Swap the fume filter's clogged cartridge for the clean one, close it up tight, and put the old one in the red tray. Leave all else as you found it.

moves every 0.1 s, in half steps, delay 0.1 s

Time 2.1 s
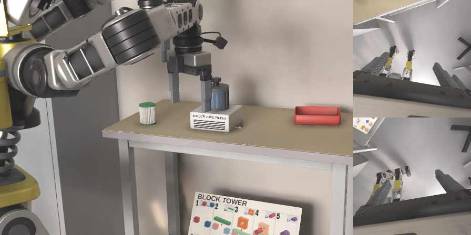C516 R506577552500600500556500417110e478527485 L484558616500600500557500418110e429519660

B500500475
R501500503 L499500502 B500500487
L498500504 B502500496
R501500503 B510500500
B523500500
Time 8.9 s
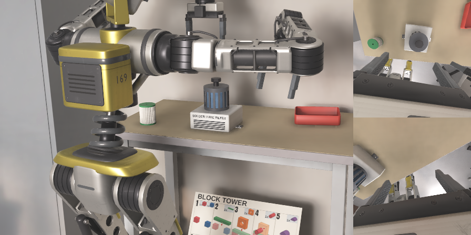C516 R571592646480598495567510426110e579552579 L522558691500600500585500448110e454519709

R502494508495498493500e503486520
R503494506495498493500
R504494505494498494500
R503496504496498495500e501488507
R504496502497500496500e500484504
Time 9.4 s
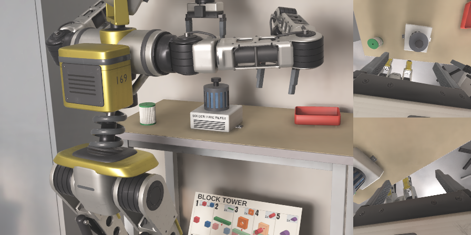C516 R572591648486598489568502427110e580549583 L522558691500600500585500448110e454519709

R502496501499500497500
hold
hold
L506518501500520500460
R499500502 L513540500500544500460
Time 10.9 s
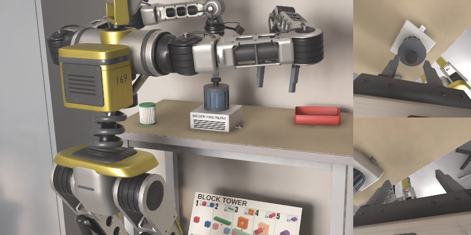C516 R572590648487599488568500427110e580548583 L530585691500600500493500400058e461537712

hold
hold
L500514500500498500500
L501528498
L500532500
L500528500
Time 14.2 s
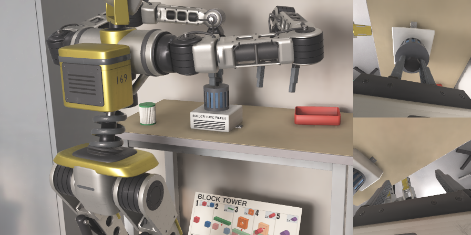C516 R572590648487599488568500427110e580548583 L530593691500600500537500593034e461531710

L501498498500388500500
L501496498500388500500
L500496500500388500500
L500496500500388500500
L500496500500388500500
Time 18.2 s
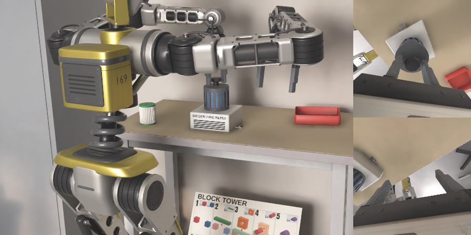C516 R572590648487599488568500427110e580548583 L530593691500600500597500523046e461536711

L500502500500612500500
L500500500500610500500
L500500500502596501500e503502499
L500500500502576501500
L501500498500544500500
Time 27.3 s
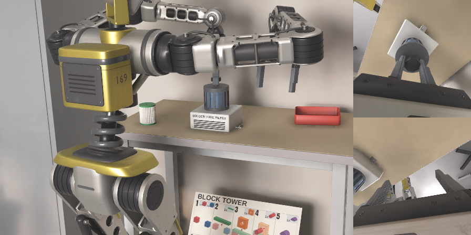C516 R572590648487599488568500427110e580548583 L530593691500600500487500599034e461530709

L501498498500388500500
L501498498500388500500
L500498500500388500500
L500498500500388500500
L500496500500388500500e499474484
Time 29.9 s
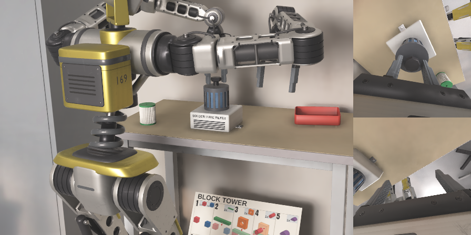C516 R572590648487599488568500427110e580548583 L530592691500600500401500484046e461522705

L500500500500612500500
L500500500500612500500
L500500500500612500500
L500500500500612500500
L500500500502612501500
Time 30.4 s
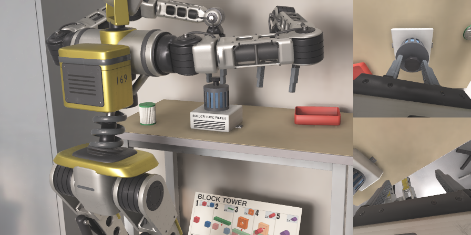C516 R572590648487599488568500427110e580548583 L530592691500600500437500577046e460528708

L500502500500612500500e502512505
L500502500500612500500
L502500501500612500500
L500500500500612500500
L500500500500612500500
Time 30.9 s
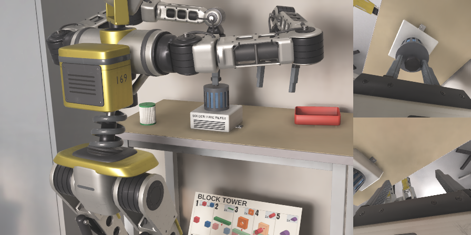C516 R572590648487599488568500427110e580548583 L530592691500600500535500594046e461532710

L500500500500612500500
L500502500500612500500
L500500500500612500500
L500500500500612500500
L500500500500612500500
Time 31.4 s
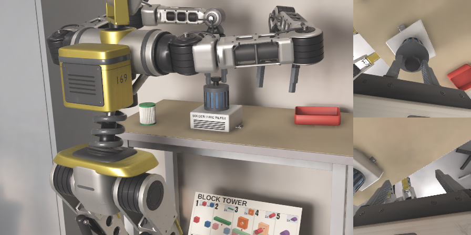C516 R572590648487599488568500427110e580548583 L530592691500600500599500517046e461536712

L500502500500612500500
L500502500500612500500
L500500500500612500500
L500500500500612500500
L500500500502610501500
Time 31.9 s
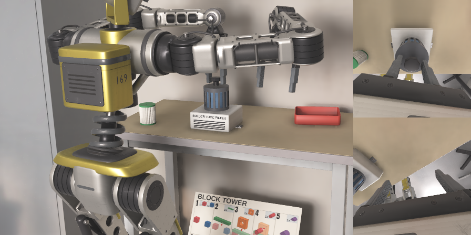C516 R572590648487599488568500427110e580548583 L530593691500600500564500424046e461540712

L500500500500594500500
L501500498500572500500
L500502500500540500500
hold
L500500500
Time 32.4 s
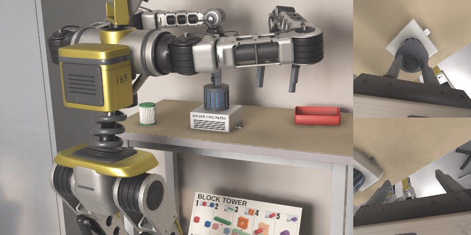C516 R572590648487599488568500427110e580548583 L530593691500600500516500401046e461541712

L500500500500500500474
hold
hold
hold
L500500500500494500500
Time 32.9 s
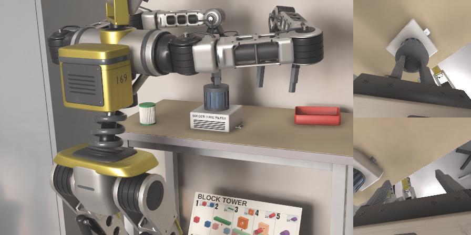C516 R572590648487599488568500427110e580548583 L530593691500600500515500401034e461541713

L500500500500466500500e499486497
L500498500500434500500
L500498500500410500500
L500498500500396500500
L500498500500388500500
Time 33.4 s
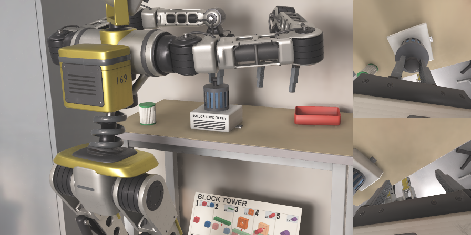C516 R572590648487599488568500427110e580548583 L530593691500600500571500429034e461538712

L501498498500388500500
L501498498500388500500
L501498498500388500500
L501498498500388500500
L501498498500388500500
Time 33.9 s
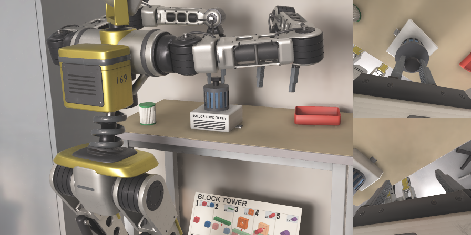C516 R572590648487599488568500427110e580548583 L530593692500600500597500525034e461536711

L501498498500388500500
L501496498500388500500
L501496498500386500500
L501496498500386500500
L503496499501388498500e499480493
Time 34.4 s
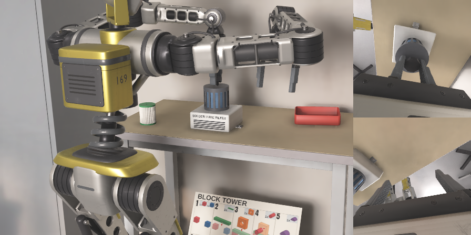C516 R572590648487599488568500427110e580548583 L530593691499600500526500597034e461532710

L503496499501388498500
L503496499501388498500
L502496501501388498500
L502496501501388498500e499474488
L502496501500388500500
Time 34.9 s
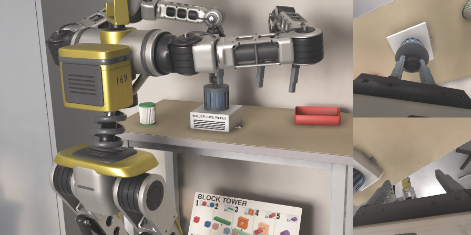C516 R572590648487599488568500427110e580548583 L530593691500600500430500572034e461527708

L502496501500388500500
L502496501501390498500
L502494501501400498500
L500494500500418500500
L500494500500452500500
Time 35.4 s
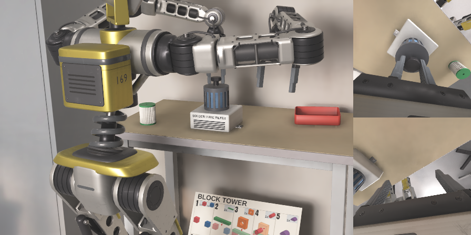C516 R572590648487599488568500427110e580548583 L530592691500600500401500487034e461522705

L500494500500482500500
hold
hold
L500494500500500500512
hold
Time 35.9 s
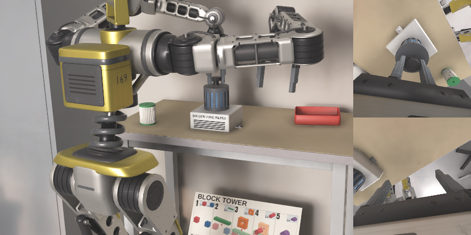C516 R572590648487599488568500427110e580548583 L530592691500600500402500479034e461522705

hold
hold
L500504500500506500500
L500502500500530500500
L500502500500560500500
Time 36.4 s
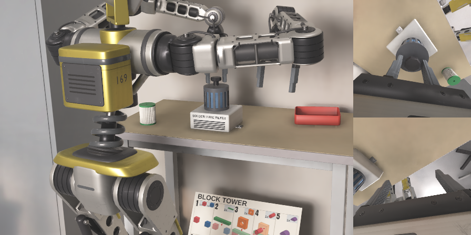C516 R572590648487599488568500427110e580548583 L530592691500600500401500488046e461522705

L500502500500586500500
L500502500500604500500
L500500500500610500500
L500500500500612500500
L500500500500612500500
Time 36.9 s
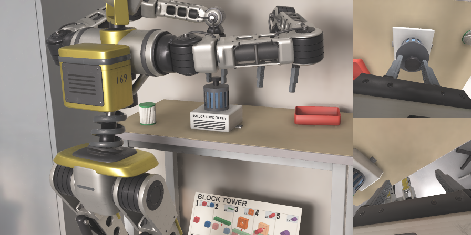C516 R572590648487599488568500427110e580548583 L530592691500600500431500572046e461528708

L500500500500612500500
L500500500500612500500e497510505
L500500500500612500500
L500500500500612500500
L500502500500612500500
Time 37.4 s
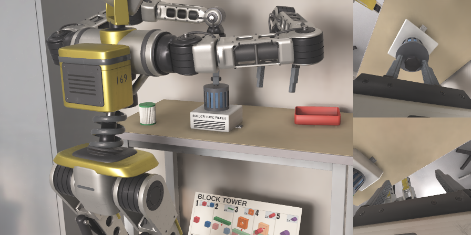C516 R572590648487599488568500427110e580548583 L530592691500600500527500596046e461532710

L500502500500612500500
L500502500500612500500
L500500500500612500500
L500500500500612500500
L500500500500612500500
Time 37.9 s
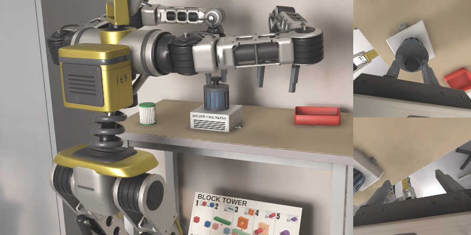C516 R572590648487599488568500427110e580548583 L530592691500600500597500525046e461536711

L500500500500612500500
L500500500500612500500
L500502500500612500500
L500500500500612500500
L500500500500610500500
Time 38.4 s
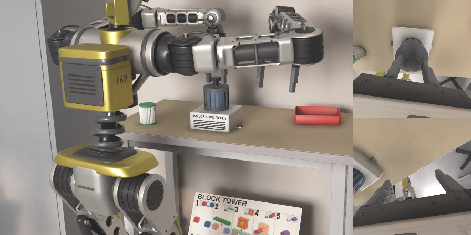C516 R572590648487599488568500427110e580548583 L530592691500600500570500429046e461539712

L500500500500596500500
L500502500502576501500
L500502500502544501500
hold
hold
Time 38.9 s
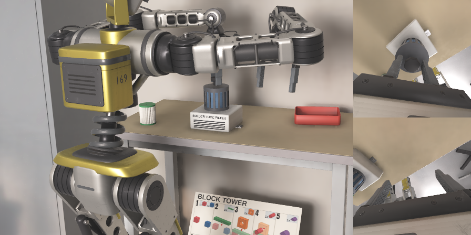C516 R572590648487599488568500427110e580548583 L530593691500600500521500402046e461541712

L500500500500500500474
hold
hold
hold
L500500500500496500500
L500500500500474500500e498490499
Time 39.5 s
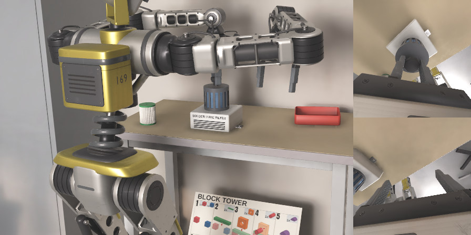C516 R572590648487599488568500427110e580548583 L530593691500600500521500402034e461541712

L500498500500446500500
L500498500500418500500
L500498500498398499500
L501498498498390499500
L501498498500388500500
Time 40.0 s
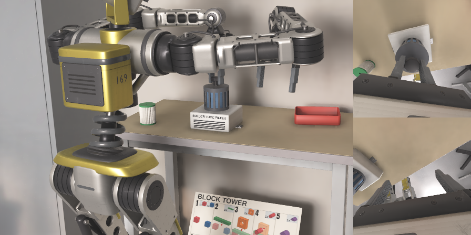C516 R572590648487599488568500427110e580548583 L530593692500600500577500437034e461538712

L501498498500388500500
L501498498499388497500
L501498498501388498500
L501498498500388500500
L501498498499388497500e500482496
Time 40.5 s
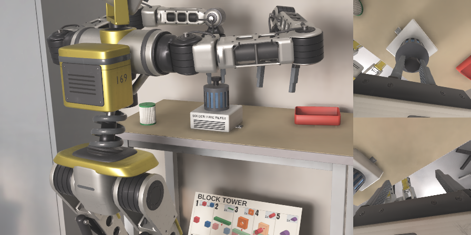C516 R572590648487599488568500427110e580548583 L530592692499600500594500535034e461536711

L501498498501388498500
L501498498501386498500
L503496499501388498500
L503496499501388498500
L503496499501388498500
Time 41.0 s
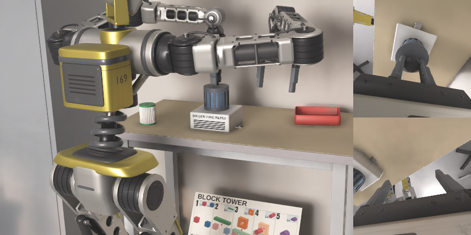C516 R572590648487599488568500427110e580548583 L530592691499600500517500599034e461532710

L503496499501388498500
L503496499501388498500e499474488
L502496501501388498500
L502496501500388500500
L502496501500388500500
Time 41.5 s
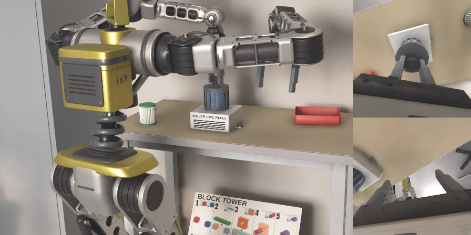C516 R572590648487599488568500427110e580548583 L530592691500600500424500565034e461526708

L502496501500386500500
L502496501502386501500
L502496501502388501500
L500496500500388500500
L500496500500390500500
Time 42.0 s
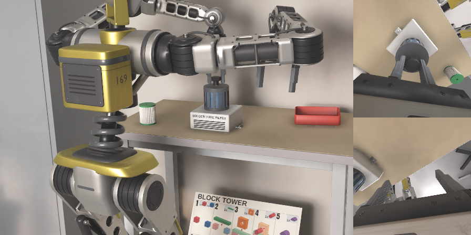C516 R572590648487599488568500427110e580548583 L530592691500600500406500466034e461521704

L500496500500408500500
L500494500500430500500
L499498502500460500500
hold
hold
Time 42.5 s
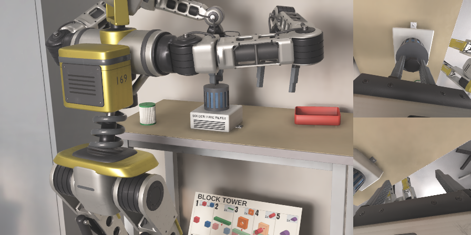C516 R572590648487599488568500427110e580548583 L530592691501600500445500417034e461518702

hold
L498488499
R499500502498500499496 L497478501
R486498513 L485476515
R471496530500500500500 L468482531
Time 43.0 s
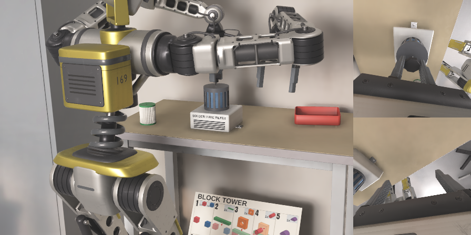C516 R572590648488598488568499427106e580548585 L530589692501600500445500417034e459516702

R450494548 L449498550
R435494563 L436516561
R428494571 L432534564499500502500
R428494572 L433546562e448504538
R428494571 L438558558
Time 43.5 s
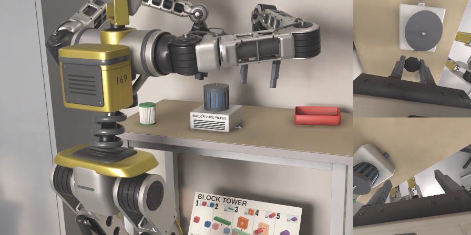C516 R557589663488598488568499427106e581545604 L515592706500600500445500417034e445515713

R427494570e485484587 L442566553
R426496572e479482586 L451576546
R428496571 L460582537
R434500565 L473582526
R442502558 L482578517
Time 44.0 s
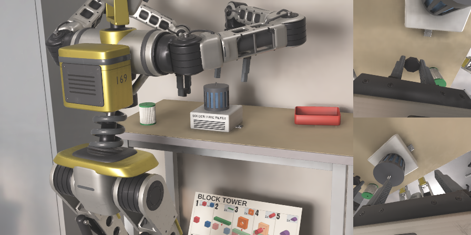C516 R537587683488598488568499427106e575542627 L501612719500600500444500417034e438523720

R458506541 L491560509
R473508524 L496538503
R489506512 L500518500
hold
hold
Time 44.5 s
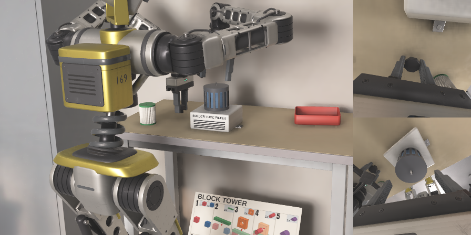C516 R529589691488598488568500427106e571542635 L500624720500600500444500417034e440528722

hold
R501518498 L500508500
R499538497 L498516499
R499554497 L498518499
R500556500 L500514500
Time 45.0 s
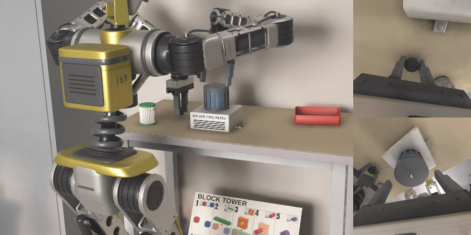C516 R529596690488598488568500427106e572545635 L499626720500600500445500417034e440530722

R500544500 L502512501
R500528500 L500510500
R500512500
hold
hold
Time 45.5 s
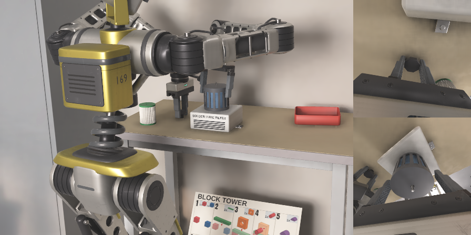C516 R529603690487598488568500427106e572549635 L499628720500600500445500417034e441531722

R500500500500500500474 L500502500500500500520
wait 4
R500500500500500500492
hold
hold
R500482500
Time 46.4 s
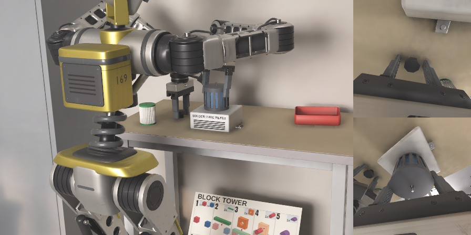C516 R529603690488598488568500427086e572549635 L499628720500600500445500417054e441531722

R500462500
R500440500e495464502
R500422500
R499412502
R503410499 L500494500
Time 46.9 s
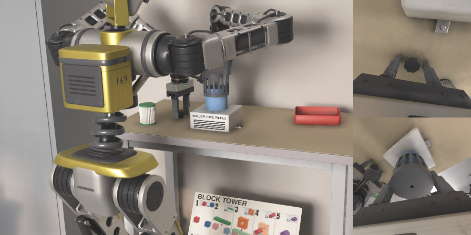C516 R529586690487599488568500427086e571540635 L499628720500600500445500417054e441531722

R515422492 L500472500
R532438483 L501444498500500500540
R558472472e518482457 L508420493
R579506463e528490435 L517408484
R586538457e531512433 L531410471
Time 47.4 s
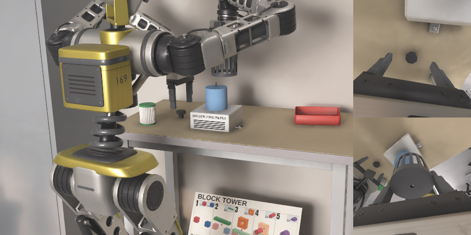C516 R541574685487598488568500427086e574534626 L501612719500600500445500417094e438522720

R581556459e528530438 L545418458
R573570464e524536442 L556430450
R566578469 L560440443
R555586473 L564450439
R546590477 L568460436
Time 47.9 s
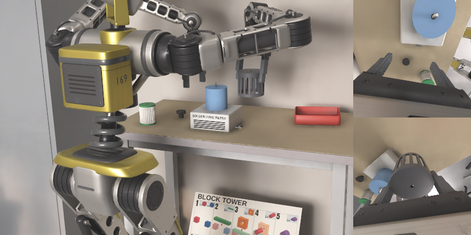C516 R559593675487598488568500427086e580544611 L516594705500600500445500417094e448515711

R534590482 L567470438
R522584489 L561480444
R510566494 L545492458
R505542498 L527502474
R502520501 L513504489
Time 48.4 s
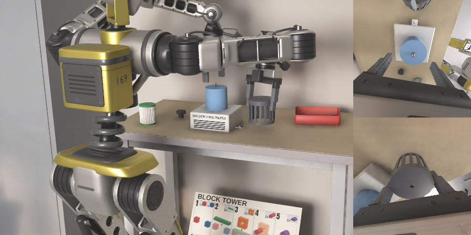C516 R565613672488598488568500427086e581552608 L530589692500600500445500417094e460517702

hold
hold
hold
R498506499 L500500500500510500500
R498514499 L500500500500520500500
R500518500 L500500500500524500500
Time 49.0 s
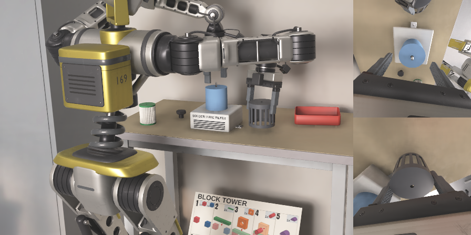C516 R565615672488598488568500427086e581553608 L530590691500600500440500420094e461518702

R502516501 L500502500500522500500
R500512500 L500518500
R498508499 L500536500500504500500
L500550500
L500556500
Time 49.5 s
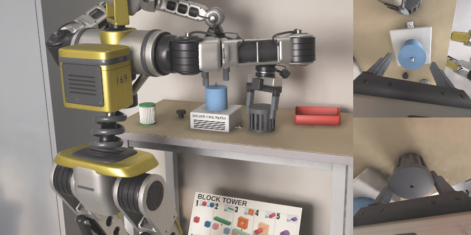C516 R565618672488599488568500427086e581554608 L530595691500600500431500428094e462521703

L500544500
L500528500
hold
hold
R500500500500500500518 L500500500500500500477
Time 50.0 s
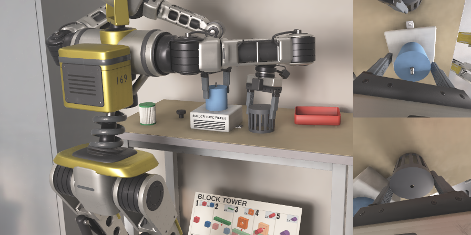C516 R565618672488598488568500427086e581554608 L530603691500600500431500428094e463524704

hold
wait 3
L500500500500500500497
hold
hold
L500482500
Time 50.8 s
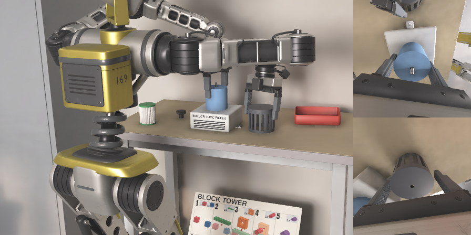C516 R565618673488599488568500427104e581554608 L530603691500600500431500428073e463524704

L500462500
L500438500
L500420500
L500412500
R500494500 L498414504
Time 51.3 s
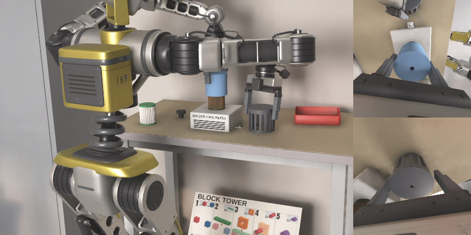C516 R565618672488598488568500427104e581554608 L530586691500600500431500428073e460517702

R500462500 L484422521
R499428502 L470432543
R485408510505502496500 L454452566
R466406521507506490478 L443472583
R444418534513508484500 L435488592
